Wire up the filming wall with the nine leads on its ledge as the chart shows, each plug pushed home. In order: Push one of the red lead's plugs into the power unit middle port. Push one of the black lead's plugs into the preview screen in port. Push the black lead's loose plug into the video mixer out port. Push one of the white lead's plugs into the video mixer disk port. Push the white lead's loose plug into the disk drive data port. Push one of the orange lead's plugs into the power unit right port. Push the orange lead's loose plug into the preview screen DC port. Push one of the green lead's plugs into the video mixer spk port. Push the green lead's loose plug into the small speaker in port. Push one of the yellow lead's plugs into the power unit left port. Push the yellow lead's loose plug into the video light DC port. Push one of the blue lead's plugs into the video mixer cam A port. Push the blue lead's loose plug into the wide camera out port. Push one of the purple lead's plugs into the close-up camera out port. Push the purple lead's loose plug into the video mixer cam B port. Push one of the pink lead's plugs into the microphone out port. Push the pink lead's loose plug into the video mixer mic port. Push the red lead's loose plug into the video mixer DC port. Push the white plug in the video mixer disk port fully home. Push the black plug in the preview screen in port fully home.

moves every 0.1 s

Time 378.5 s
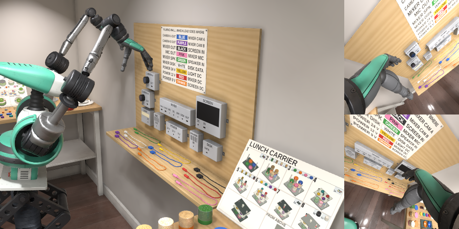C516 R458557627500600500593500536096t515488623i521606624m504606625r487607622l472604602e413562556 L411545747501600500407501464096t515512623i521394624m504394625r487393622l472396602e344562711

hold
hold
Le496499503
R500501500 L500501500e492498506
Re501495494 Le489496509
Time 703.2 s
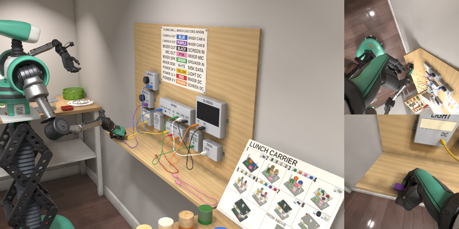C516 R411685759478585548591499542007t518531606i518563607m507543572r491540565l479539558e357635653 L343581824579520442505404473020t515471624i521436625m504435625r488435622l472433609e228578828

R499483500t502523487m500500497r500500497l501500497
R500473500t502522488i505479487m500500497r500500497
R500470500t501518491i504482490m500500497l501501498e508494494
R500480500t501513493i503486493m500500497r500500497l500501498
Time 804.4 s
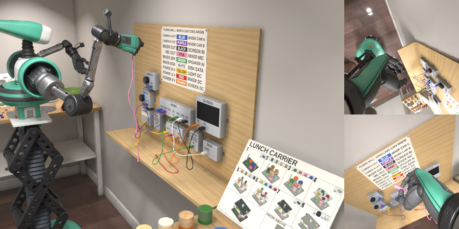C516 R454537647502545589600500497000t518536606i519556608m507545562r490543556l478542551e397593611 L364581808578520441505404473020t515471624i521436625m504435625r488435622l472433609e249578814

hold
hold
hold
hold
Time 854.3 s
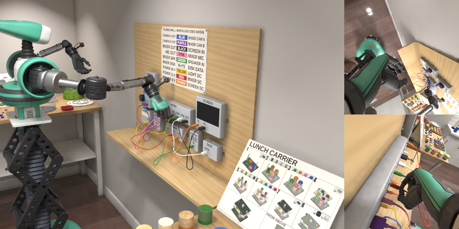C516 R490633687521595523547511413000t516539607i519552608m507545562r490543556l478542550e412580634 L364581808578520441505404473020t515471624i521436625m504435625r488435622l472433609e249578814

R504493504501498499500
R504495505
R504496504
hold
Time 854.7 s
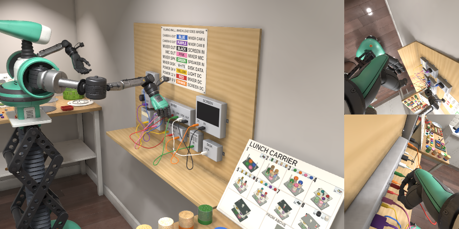C516 R490631688521595524549511413000t516539607i519552609m507545562r490543556l478542550e412579634 L363581808578520441505404473020t515471624i521436625m504435625r488435622l472433609e249578814

hold
hold
hold
hold
hold
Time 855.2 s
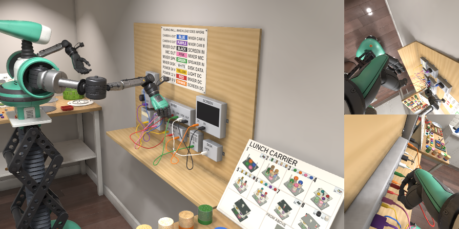C516 R491631688521595524549511413000t516539607i519552609m507545562r490543556l478542550e412579634 L363581808578520441505404473020t515471624i521436625m504435625r488435622l472433609e249578814

hold
R505498504
R507498505
R508497506
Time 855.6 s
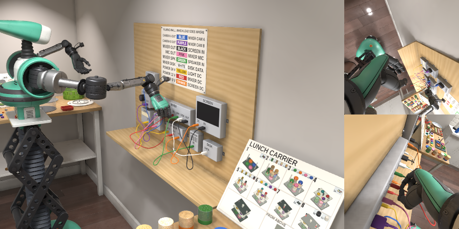C516 R491631688520595524548511413000t516539607i519552609m507545562r490543556l478542550e412579635 L363581808578520441505404473020t515471624i521436625m504435625r488435622l472433609e249578814

R508497506
R507498506
R508498506
hold
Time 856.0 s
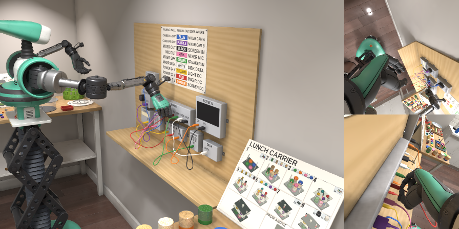C516 R492631688520595524548511413000t516539607i519552609m507545562r490543556l478542550e412580636 L363581808578520441504404473020t515471624i521436625m504435625r488435622l472433609e249578814

hold
hold
R505499504
R502499503
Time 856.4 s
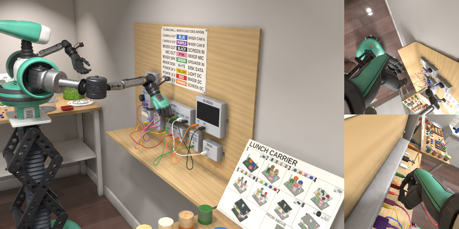C516 R492631688521595524548511413000t516539607i519552609m507545562r490543556l478542550e412580636 L363581808578520441504404473020t515471624i521436625m504435625r488435622l472433609e249578814

R499499502500500500500
R498500501
R498500501
R498499501
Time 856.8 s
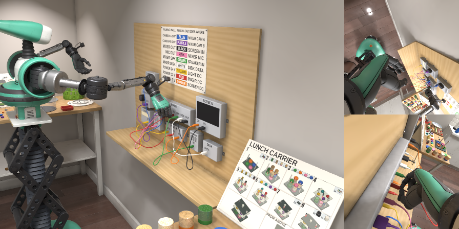C516 R492631688521595524548511413000t516539607i519552609m507545562r490543556l478542550e412580635 L364582808578520441505404473020t515471624i521436625m504435625r488435622l472433609e249578814

hold
hold
Rt505524482l500500501
Rt504518488i504484487m500500502r500499502l501500501
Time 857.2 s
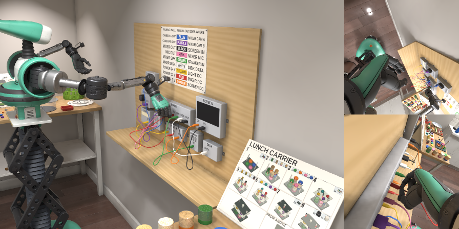C516 R491631689521595524548511413000t516539607i519552609m507545562r490543556l478542551e412580635 L364582808578520441505404473020t515471624i521436625m504435625r488435622l472433609e249578814

Rt502505496i501497495m500499504r500497504l502497504
Rt501495500i499507499m500499510r500499506l501499505
Rt502494500i499509499m500499506r500499504l501498507
Rt501494500i499508500
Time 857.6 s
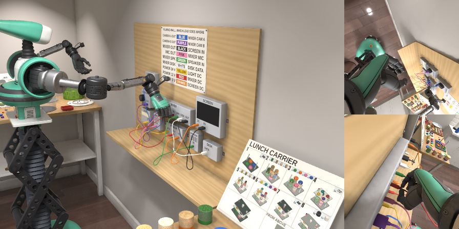C516 R491631689521595524549511413000t517537606i519556607m507543569r490541561l479540555e412579635 L364582808578520441505404473020t515471624i521436625m504435625r488435622l472433609e249578814

Rt500497500i499504500m500500502r500500502l500499503
Ri500500501r500500502
Rt500501500m500500502r500500502
Ri500499500m500500502r500500502
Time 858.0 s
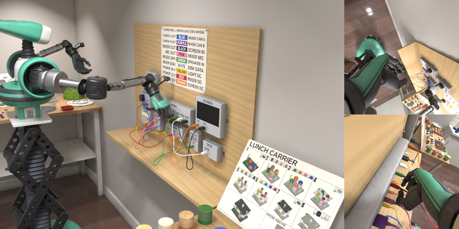C516 R491631689521595524549511413004t517533606i518561608m507543572r490541564l478539559e412579635 L364582808578520441505404473020t515471624i521436625m504435625r488435622l472433609e249578814

hold
R498497499500500499500r500499501
R496494497501500498500r500499501
R495490495502500497500
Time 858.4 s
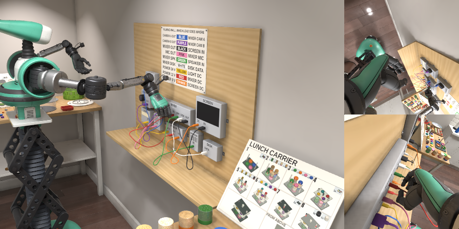C516 R490629688523594525549511413003t518534606i518561608m507543574r490540566l479539559e412579633 L364582808578520441505404473020t515471624i521436625m504435625r488435622l472433609e249578814

R495488492503500495500
R498488486503500493500
R503489480503500492500
R507491476503499492500
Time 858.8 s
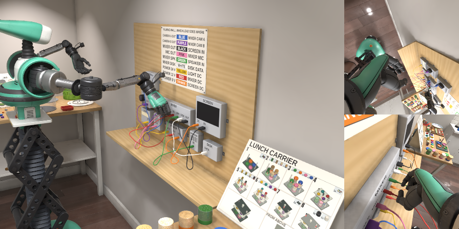C516 R491624682532590529550510414003t518534606i518561608m507543574r490540566l479539559e408578625 L364581808578520441505404473020t515471624i521436625m504435625r488435622l472433609e249578814

R510494475503499493500
R512499476502499494500e492496485
R514502478501499495500
R514504481501500496500
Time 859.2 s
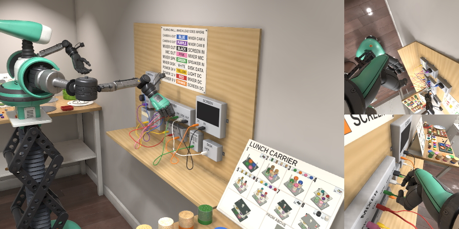C516 R497624672539586532552508415003t518534606i518561608m507543574r490540566l479539559e405577618 L364581808578520441505404473020t515471624i521436625m504435625r488435622l472433609e249578814

R512505484500501497500
R507503490500500498500
R503501496500500499500
hold
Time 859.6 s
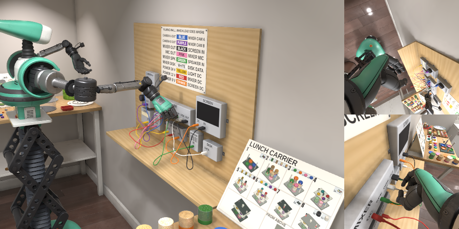C516 R500625669541585532552508415003t518534606i518561608m507543574r490540566l479539559e404578616 L364582808578520441505404473020t515471624i521436625m504435625r488435622l472433609e249578814

hold
R502504502
R505509503
R506511503500499500500
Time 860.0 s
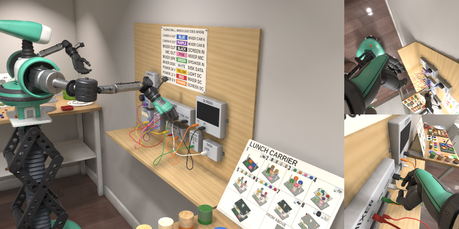C516 R501628669541585532552507415003t518534606i518561608m507543574r490540566l479539559e405578618 L364581808578520441505404473020t515471624i521436625m504435625r488435622l472433609e249578814

R506511503
R504509502
R503507502
R501504501
